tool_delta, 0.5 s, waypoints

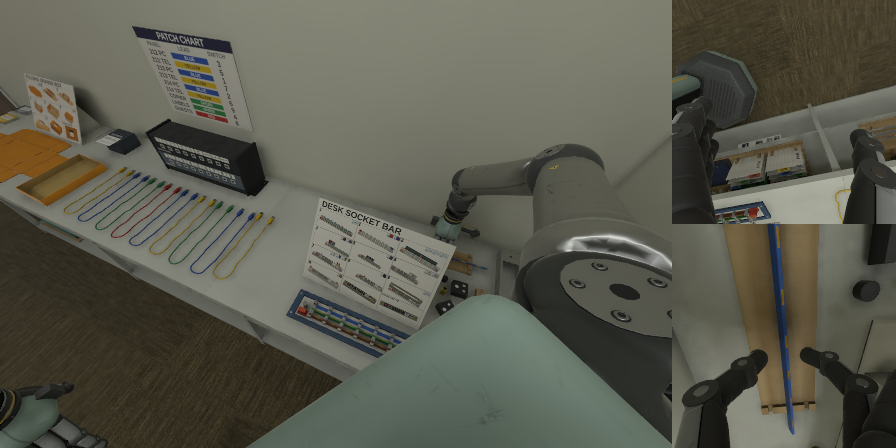R 376 782 551, -2 100 -3, -37 -4 -93, 31, tips 0 -25 145, 23 102 129, 0 23 146, -23 102 129. L -504 629 32, 1 100 0, -71 1 70, 126, tips 0 76 145, 23 -74 147, 0 -74 147, -23 -74 147. Base. Head -30 50. Camera 840, 0 77 64, 100 0 0

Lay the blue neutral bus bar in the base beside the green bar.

R499505525500500500488t500507500i500500500m500493500r500500500 L500500500500500500500i500500500m500500500r500500500 B500500500 E502500
